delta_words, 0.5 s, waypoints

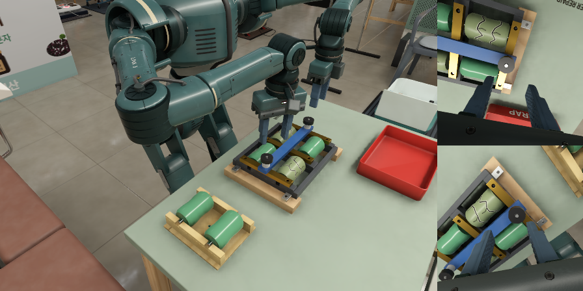R 131 435 581, 0 100 0, -94 0 -33, 47. L 278 428 746, 0 100 0, 61 0 79, 46. Base. Camera 600, 0 62 78, 100 1 0

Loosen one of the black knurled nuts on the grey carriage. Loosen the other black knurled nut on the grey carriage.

R left 10 down 30 near 5 cw 29 L left 10 down 35 cw 33 B499500500
